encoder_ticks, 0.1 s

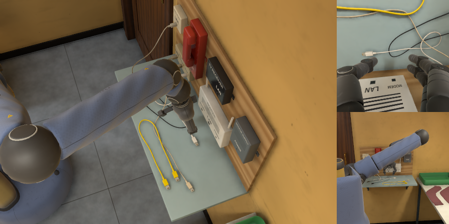R joints 29 119 -43 113 -53 18 45, 487 -772 76, 28 5 -96, 48 86 18, 80, tips 0 -52 177, 15 50 178, -15 50 178. Torso joints 567. Base. Camera -102 -1177 1238, 41 34 -85, 64 -77 0
2372,3404,1562,3339,1448,2252,2564,80,0,-52,177,15,50,178,-15,50,178,567,0,0,2048

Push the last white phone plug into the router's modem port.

2351,3374,1568,3308,1450,2240,2550,80,0,-52,176,15,50,178,-15,51,178,567,0,0,2048
